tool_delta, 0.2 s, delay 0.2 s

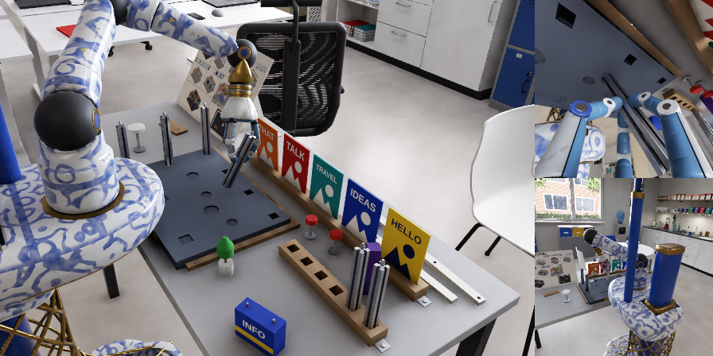R -63 606 1046, -3 90 -44, 64 -32 -70, 13, tips 0 -11 144, 15 7 145, -14 7 145. Base. Camera 735, 1 54 84, 100 -2 0

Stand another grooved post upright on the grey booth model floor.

R520513499482512514487t500500500i478497489m521497488
